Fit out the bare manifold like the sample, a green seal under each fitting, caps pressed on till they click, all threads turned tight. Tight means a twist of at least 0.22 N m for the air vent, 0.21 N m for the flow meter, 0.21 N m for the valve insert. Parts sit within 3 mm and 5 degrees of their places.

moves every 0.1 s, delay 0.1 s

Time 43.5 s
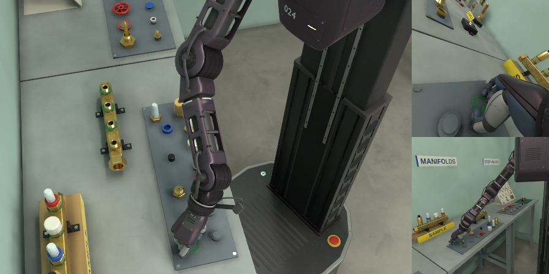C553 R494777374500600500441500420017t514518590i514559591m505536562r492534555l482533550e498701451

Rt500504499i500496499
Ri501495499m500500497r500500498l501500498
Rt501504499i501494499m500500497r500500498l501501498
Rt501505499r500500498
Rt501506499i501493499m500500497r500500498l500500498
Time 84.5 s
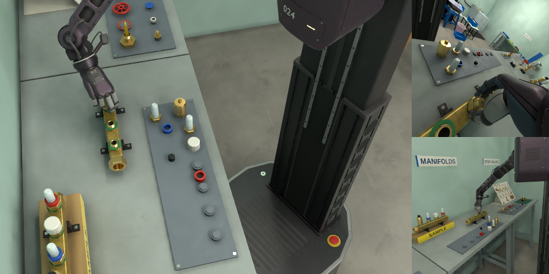C553 R436757468500600500560500420027t513518605i521557606m505558605r492534556l482533550e464670507

R501500500500523500500t502523494i498491497m500492497r500500497l500500498
R501500499500541500500t503527491i498487496m499488496
R502499499500550500500t503526491l500500498
R502499499500552500500t503526491i498486496m499488496r500500498l501500498
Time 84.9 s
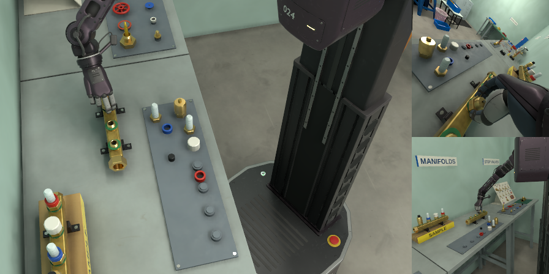C553 R435758468500600500532500405024t512521604i520556605m505558605r492534553l482533548e466668515

R501499499500552500500r500500498
R501499498500553501500m500487495r500500498l500500498
R500499498500552501500e493485494
R500499498500552500500t505526490i499487496r500500498l500500498e497497495
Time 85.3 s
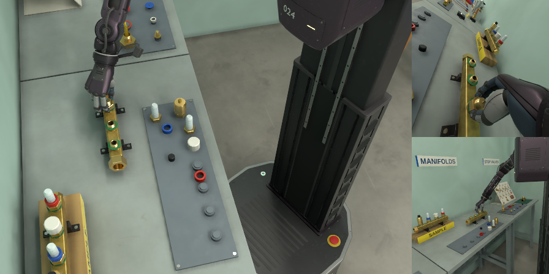C553 R436758468500600500458500409023t511521604i519556605m505558605r492533551l482533546e467661522

R501499499501553500500
R501499500501552500500
R501499499501553500500r500501498l500501499
R501499499500553500500
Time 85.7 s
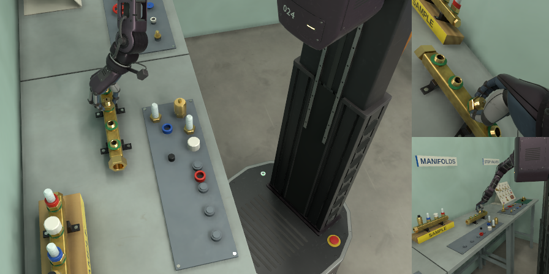C553 R435758468500600500404500473023t512521604i520557605m505558605r492533549l482533544e465663517

R501499499500552500500e494514472
R501499499501552500500e493510467
R501499499501553500500
R502500499501552500500e494506463
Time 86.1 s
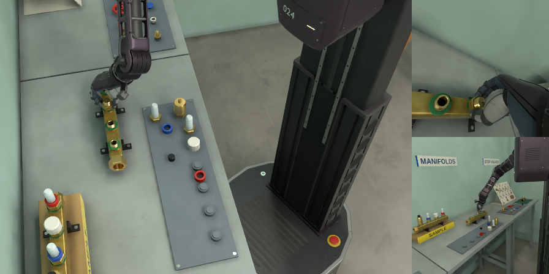C553 R435758468500600500408500538023t512521604i520557605m505558605r492534548l482534543e463667508

R502500499500552499500e492497459
R501499499500550500500e493492459
R500498498500531500500t509524491i497486495r500501499l500501499
R500498498500512500500
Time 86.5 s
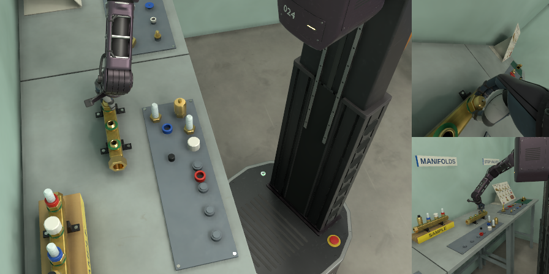C553 R435758469500600500464500593020t506523603i521556605m505556604r492534548l482534543e461667491

Rt513524492i497485495
hold
Rt515524491r500501500
hold
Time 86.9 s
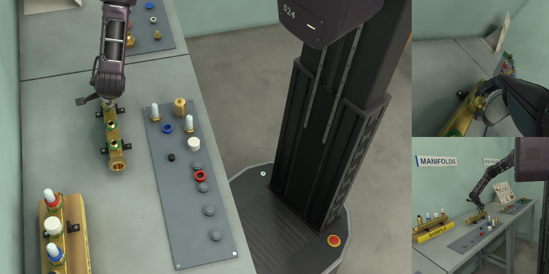C553 R435758469501600500468500595020t506523603i521556605m505556604r492535547l482535542e461667491

R500498499500501500500t508513497i498493498m500494498e499498498
Rt499500500i500499500m500499500r500499500e498495495
Rt499498500i500502500m500502500
Rt500496500i500504500m500504500
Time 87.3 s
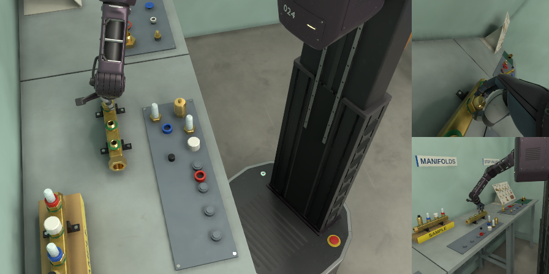C553 R435758469501600500468500595023t505522604i522557605m505557605r492535547l482535542e460666489

R501497499500496500500t503491500i499509500m500509500r500500501l500500501e498495499
R501495499500490500500t505491501i499508500m500510500r500499505l500498504e497491501
R502491500500482500500t505495501i499505500m500505500r500500504l500499503
R504487501500473501500t504499501i499501500m500501500r500499503l501498504
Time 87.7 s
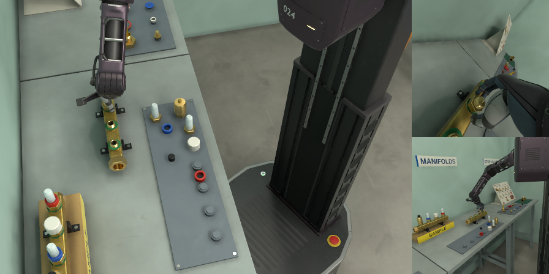C553 R435757468501600500462500593038t508514604i521565606m505565605r492534549l481535544e459664489

R506484501500464502500m500498500r500500502l500500503
R509484501500457502500e501487533
R513485500501452504500t501500500r500500502l500500501e506495543
R518488500501450508500r500500503l501499502e513505551
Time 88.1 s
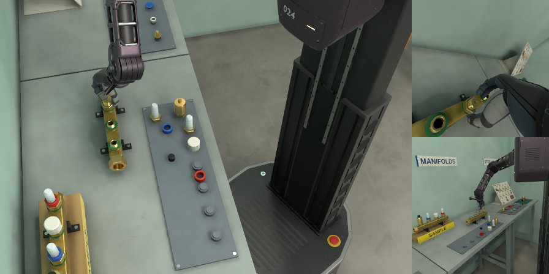C553 R437750469498600500417499556040t512513605i520566605m505566605r492534553l481534548e460658504

R521492501501451511500e518511551
R525495501502451514500e521512548
R531501501504453512500e522511542
R538507502506455506500
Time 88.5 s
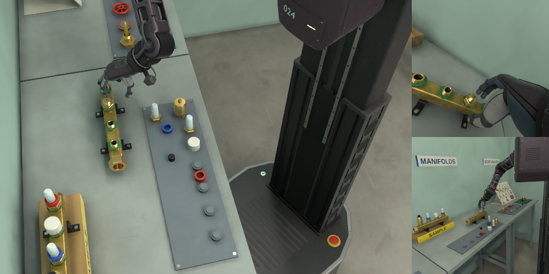C553 R446747469483599497402483488040t512513605i520566605m505565605r492534555l482533550e467662523

R540512502506460497500
R536516501506469488500e508495516
R529516501506478485500
R520514500504486489500
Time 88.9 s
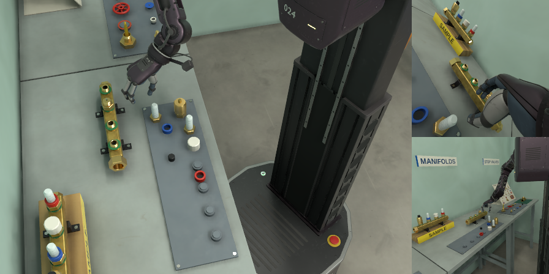C553 R462752470492600498420492440040t512513605i520566605m505565605r492534555l482533550e471661530

R512510500502491494500
R507507499
R503504499500498499500
hold
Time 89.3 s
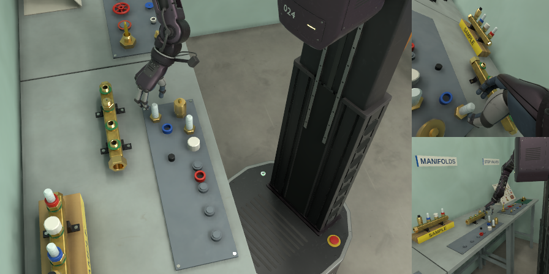C553 R467756470500600500427500431040t512513605i520566605m505565605r492534555l482533550e471662529

hold
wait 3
R500500500
hold
hold
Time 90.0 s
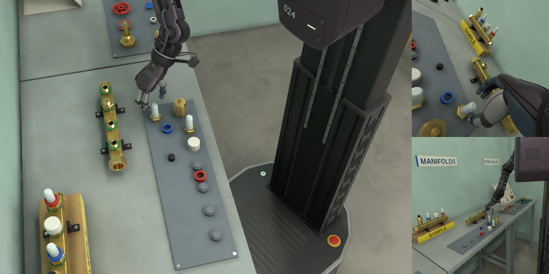C553 R466757470500600500428500431040t512513605i520566605m505565605r492534555l482533550e471662529

hold
R501505499
R501510499
R500517499
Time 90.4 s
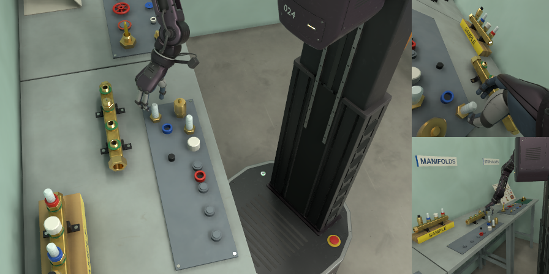C553 R467758470500600500428500431040t512513605i520566605m505565605r492534555l482533550e471662529

R500522500
R501525500
R501524499
R501519499
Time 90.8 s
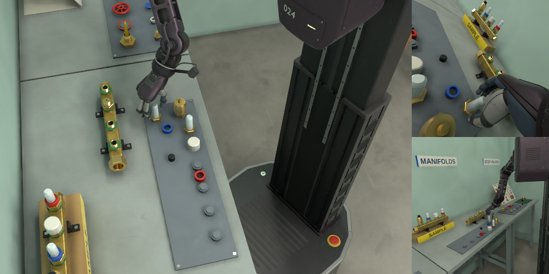C553 R466768470500600500428500431040t512513605i520566605m505565605r492534555l482533550e471670524

R501514500
R500508500
R500504499
hold
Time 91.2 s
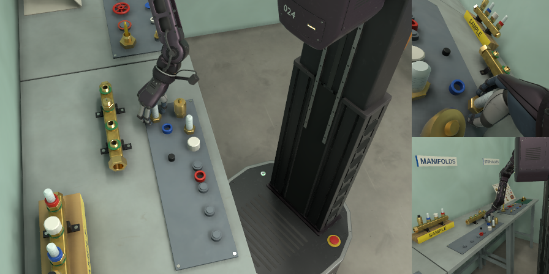C553 R466773470500600500428500431040t512513605i520566605m505565605r492534555l482533550e471673522

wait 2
Rt500505500i500494500m500495500
hold
Rt500505500i500494500m500495500
Rt500505500i500494500m500495500
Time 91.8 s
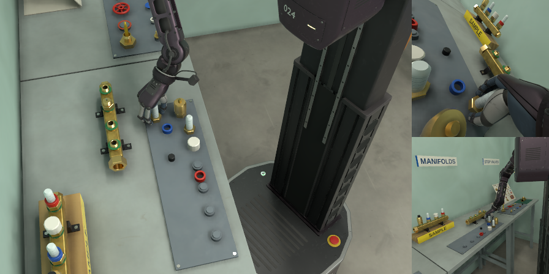C553 R466773470500600500428500431033t512516605i520561606m505562605r492534555l482533550e471673522

Rt500505500i500494500m500495500
Rt500500499i500498500m500495500
R501500500t501505499i499497499m500499500
Rt501513497i499494498m500497498r500500499l500500499
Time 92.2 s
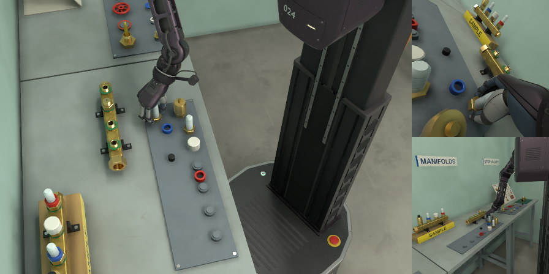C553 R466773470500600500428500431027t512517605i520557606m505557605r492534555l482533550e471673522

Rt502520495i499492497m500495497r500500497l500500498
Rt502520494i499491497m500493497
Rt502519495l501500498
Rt502518495i498490497r500500498l501500498
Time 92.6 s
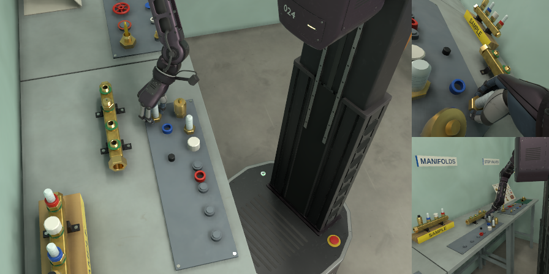C553 R466773470500600500428500431024t512521604i520557605m505557605r492534553l482533548e471673522

Rr500500498
Rr499500498l500500498
hold
R500497499500499500500i499490498r500500498l500500498
R500494499500496500500
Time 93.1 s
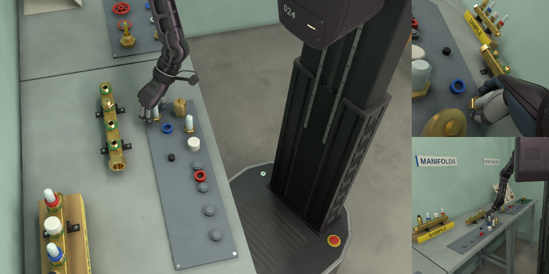C553 R466773470500600500428500431024t512520604i520557605m506557605r492534550l482533545e471673522

R499489498500491500500e496488503
R495484496500485500500r500501499l500501499
R490481493500477500500
R486480490500469500500
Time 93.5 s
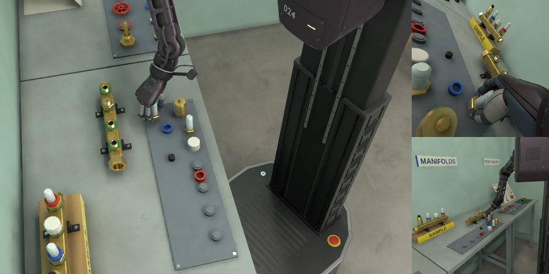C553 R465769469500600500437500422024t512520604i520557606m506557605r492534549l482533544e470669523

R482480487500462500500r499501499l500501499
R478481485500457500500
R477483485500455500500
R477484485500455500500
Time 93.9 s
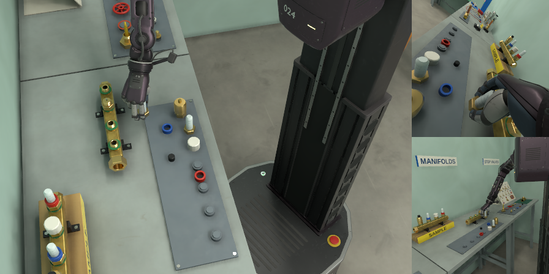C553 R456760464499600500493500400024t512520604i520557606m506557605r491535548l482534543e468663523

R477485485500454500500
R478487484501455500500
R479489484501457499500
R482491486501462499500
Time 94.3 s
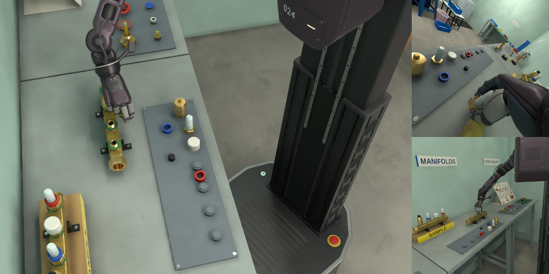C553 R447755458499600500550500413024t512520604i520557606m506557605r491535548l482535543e464666514

R486493490500469500500
R490496493500476500500
R495499495501482500500
R497501497501487500500
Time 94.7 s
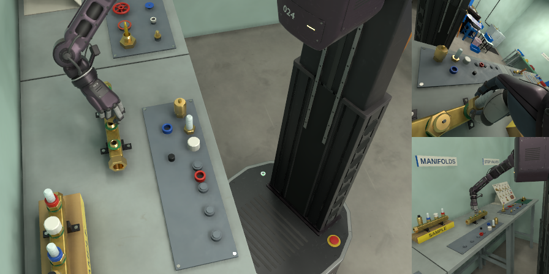C553 R440752454500600499583500445024t512520604i520557606m506557605r491535548l482535543e462670496

R499502498500492500500
R501504499
R501506500
R502506500
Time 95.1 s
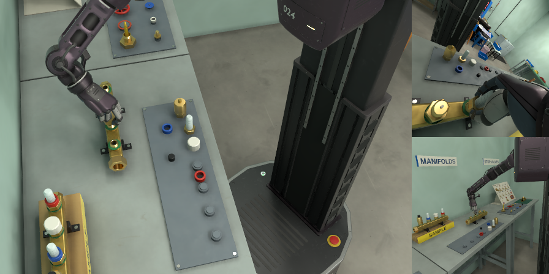C553 R439754453500600499590500457024t512520604i520557606m506557605r491535548l482535543e462673489

R502505500
R501504500
R501504500
R501504500
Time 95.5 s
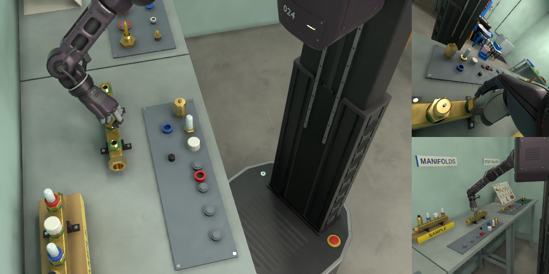C553 R439756453500600500590500456024t512521604i520557606m506557605r491535548l482535543e463675487

R501504500
hold
hold
R500502500501523501500
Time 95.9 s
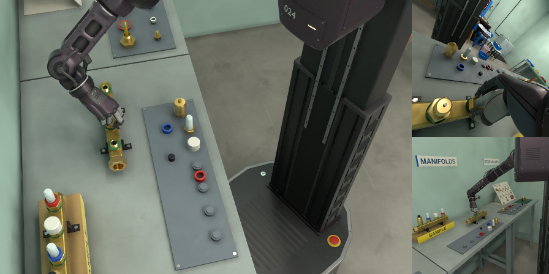C553 R439757453500600499590500456024t513521604i520557606m506557605r491535548l482535543e464676486

R500502500501547501500
R501501501500558500500
R501501501499559500500
R501501500500559500500
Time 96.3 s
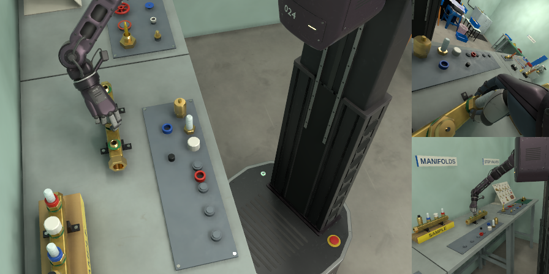C553 R439757453499600501556501417024t512521604i520557606m506558604r491535548l482535543e463672502

R501501500500558500500
R502501499499550500500
R502501498498542500500
R501500498499540500500e487477475
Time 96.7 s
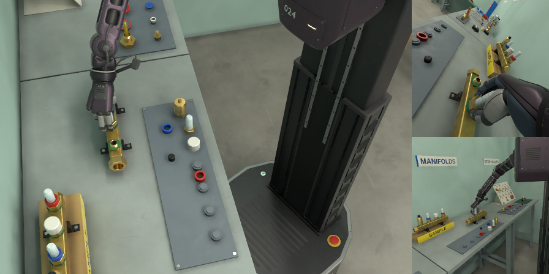C553 R439757453500600500474500404024t511521604i520557606m506558605r491535548l482535543e461659510

R500500499500545500500e493490482
R500500500501554500500e499505492
R501501500501557500500e504519498
R501501501501559499500e506527496
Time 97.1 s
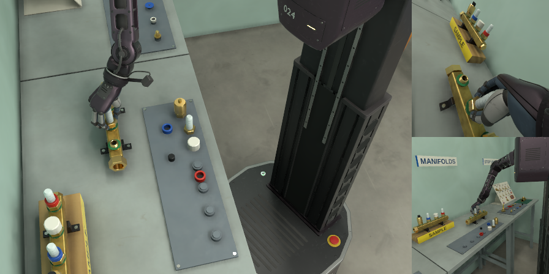C553 R439757452499600499425499434024t511519604i520555605m506557604r491535548l482535543e460658506

R501501501501559499500
R502501501501558499500e500518472
R502500500501558500500
R502501500501559500500e500510460
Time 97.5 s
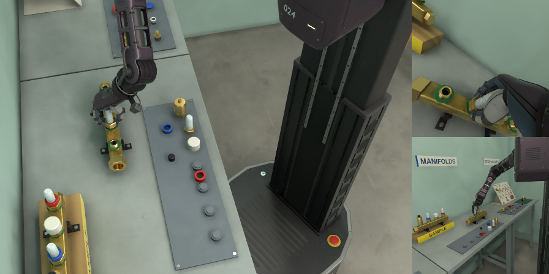C553 R439757453501600500402501522024t511520604i520556606m506557605r491535548l482535543e461668496

R503501500501558500500t505519495i499491497m499492498r500501499l500501500e499500454
R503500500501558500500e499492451
R502500500501558500500e501492453
R501500499500555500500e504495461
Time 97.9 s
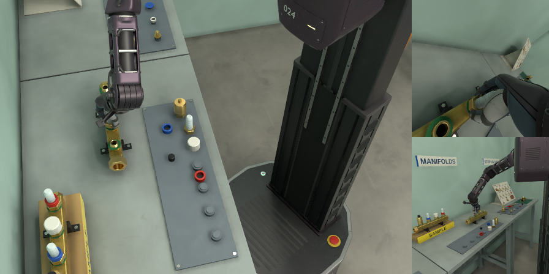C553 R439757453501600500442500582024t513520604i520557605m505557605r491536547l482535543e461668482

R501500499500537501500
R501500499500516500500
R501500499500504500500
hold
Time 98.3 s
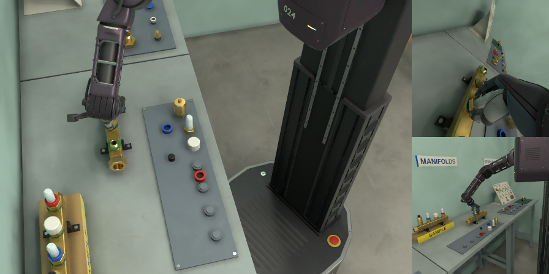C553 R439757453501600500493500600024t513521604i520557605m505557605r491536547l481535543e462667472

Rt502514497i499492498m500494498
R501500499500499500500t501505499i500497499m500497499
R500500499500498500500t500499500i500501500m500501500
R500500499500496500500t500497500i500503500m500503500e500496499
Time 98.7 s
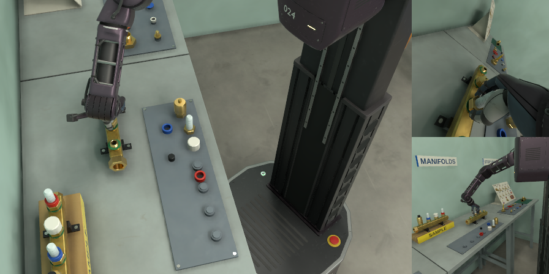C553 R439757453501600500492500600025t513520604i520558605m505558605r491536547l481535543e462667472

R500500499500492500500t500495500i500504500m500505500e499495499
R501499499500475500500t500494500i500506500m500506500r500500501l500500502
R501499500500456500500t500496500m500504500r500498505l501498504
R502499501500445500500r500499504l501497504
